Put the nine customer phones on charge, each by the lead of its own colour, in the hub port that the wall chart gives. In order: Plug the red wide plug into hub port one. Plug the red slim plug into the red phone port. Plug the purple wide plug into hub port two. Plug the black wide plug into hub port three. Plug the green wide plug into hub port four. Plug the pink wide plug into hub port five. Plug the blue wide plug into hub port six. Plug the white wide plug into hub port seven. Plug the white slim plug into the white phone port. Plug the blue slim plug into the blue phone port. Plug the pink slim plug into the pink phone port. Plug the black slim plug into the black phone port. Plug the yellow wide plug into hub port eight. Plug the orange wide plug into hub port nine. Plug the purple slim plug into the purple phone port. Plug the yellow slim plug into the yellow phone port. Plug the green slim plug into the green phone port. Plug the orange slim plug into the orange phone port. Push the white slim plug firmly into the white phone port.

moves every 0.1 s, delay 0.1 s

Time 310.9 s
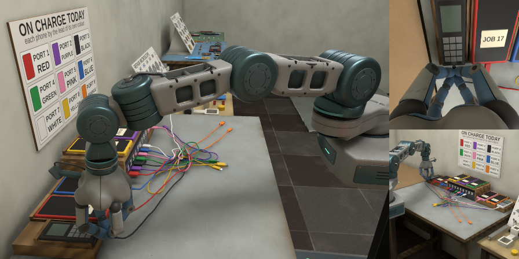C525 R454618382495600501579503562000t500490655i513500656m500509654r492500654e523540406

R491499500500500499500
R490498500504500493500
hold
hold
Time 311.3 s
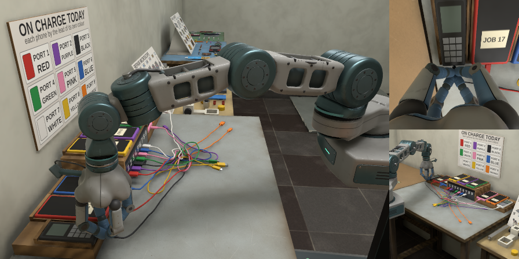C525 R453618382497600500579502562000t500490654i513500656m500509654r492500654e522541407

hold
R493500501499500504500
R493502500500500510500
R492502501
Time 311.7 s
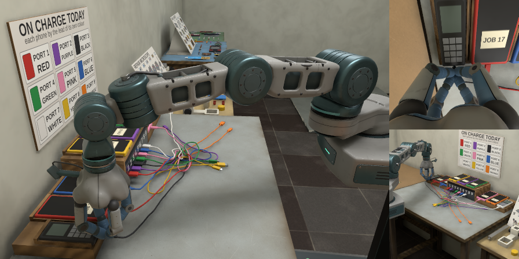C525 R453618382497600500579502561000t500490654i513500656m500509654r492500654e522541407

R490500501500500500500
R489499501501500497500
R491501500504500505500
R492502500504500508500
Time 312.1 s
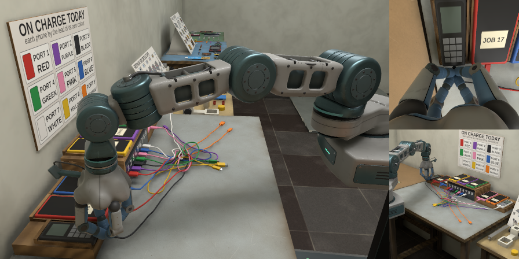C525 R453618382496600502579502562000t500490654i513500656m500509654r492500654e522541405

R491500501498500500500
R490499503493500497500
R491501504491499505500
R492501503494500508500
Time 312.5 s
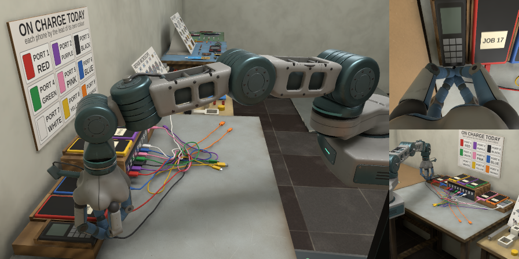C525 R453618382496600501579503561000t500490654i513500656m500509654r492500654e522541406

R490500501500500500500
R490499500504500494500
hold
hold
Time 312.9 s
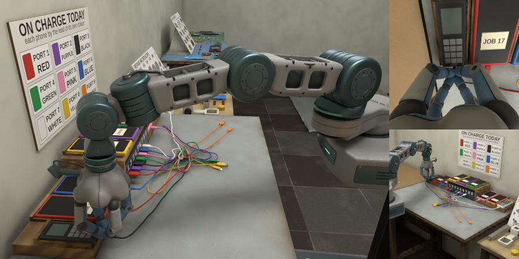C525 R453618382497600500579502562000t500490654i513500656m500509654r492500654e521543407

hold
hold
R497500501500500501500
R496500501
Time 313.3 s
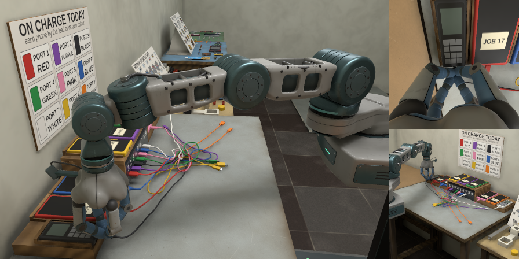C525 R453618382498600501579502562000t500490654i513500656m500509654r492500654e520545408

R496500501499500502500
R497500501
R497500501
hold
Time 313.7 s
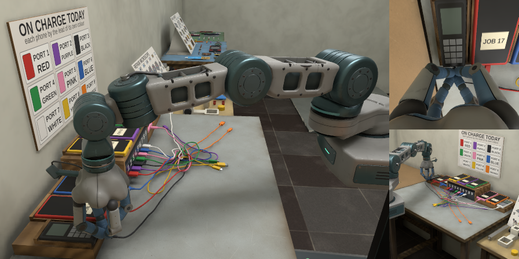C525 R453618382497600500579503561000t500490654i513500656m500509654r492500654e521542407

hold
R500500500500500500500
hold
hold
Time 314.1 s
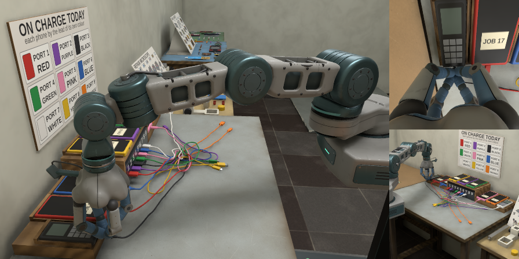C525 R453618382497600500579503561000t500490654i513500656m500509654r492500654e521542407

hold
Rt500518489i469500477m500474481r527500480
Rt500509495i480500487m500485490r516500489
Rt500497501i496500497m500502500r498500499
Rt500491503i505500501m500511503r489500503
